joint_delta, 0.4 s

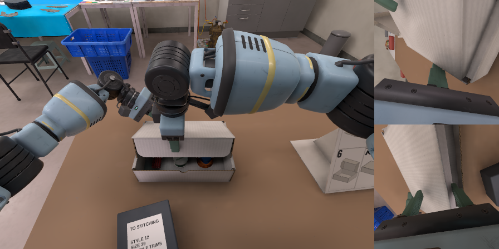R joints 124 9 -89 94 84 -90 -4, 496 29 149, 16 1 -99, -99 1 -16, 68. L joints 96 22 -61 54 -67 78 -164, 626 74 72, -14 -79 -59, 1 60 -80, 0. Torso joints 353. Base. Head 0 47. Camera 211 0 494, 68 0 -73, 0 -100 0

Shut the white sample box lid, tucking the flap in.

R492502487521470513520499 L500499500499501502499500 B500500500 E500500
